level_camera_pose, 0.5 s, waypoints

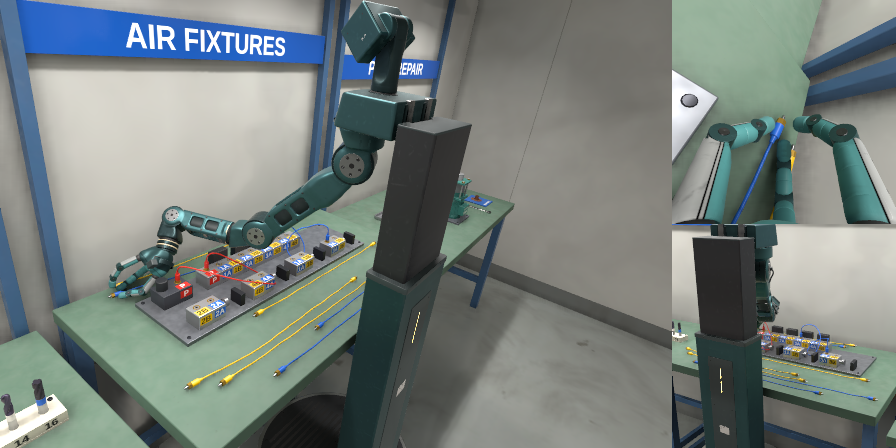R -521 706 978, -70 56 -45, -71 -41 57, 26, tips 0 -21 153, 18 11 152, -18 10 152. Base. Camera 730, 5 41 91, 99 -12 0
R370677494430556455429459557026t500500500i500500500m500500500 B500500500

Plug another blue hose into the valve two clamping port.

R369678494430556455429459557014t500508500i495496500m506497500 B499500500
